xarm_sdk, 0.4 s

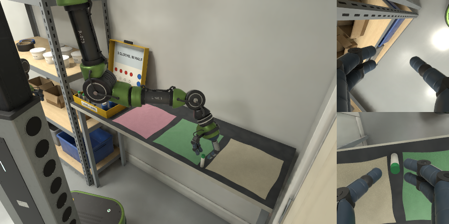R 123 -651 79, 0 1 -100, 41 91 1, 32, tips 0 -25 146, 12 24 147, -12 23 146. L 268 250 82, 47 8 -88, -87 -15 -48, 50, tips 0 34 145, 12 -32 147, -12 -32 147. Base. Camera -578 -662 718, 82 19 -54, 24 -97 2
right.set_servo_cartesian([122.7, -651.3, 79.3, 179.6, -0.1, 155.6])
right.set_gripper_position(213)
right.move_thumb(0.0, -25.1, 145.9)
right.move_index(11.5, 23.7, 146.8)
right.move_middle(-11.5, 23.5, 146.5)
left.set_servo_cartesian([268.3, 249.9, 82.5, -151.4, 0.1, -80.2])
left.set_gripper_position(334)
left.move_thumb(0.0, 34.2, 145.4)
left.move_index(11.5, -32.5, 146.7)
left.move_middle(-11.5, -32.5, 146.7)
base.move(0.0, 0.0, 0.0)

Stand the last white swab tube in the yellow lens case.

right.set_servo_cartesian([122.7, -651.9, 66.0, 179.7, -0.1, 155.6])
right.move_thumb(0.0, -25.1, 145.8)
right.move_index(11.5, 23.8, 146.7)
right.move_middle(-11.5, 23.9, 146.4)
left.set_gripper_position(336)
left.move_thumb(0.0, 34.4, 145.4)
left.move_index(11.5, -32.8, 146.8)
left.move_middle(-11.5, -32.8, 146.8)
base.move(-0.1, -0.1, 0.0)
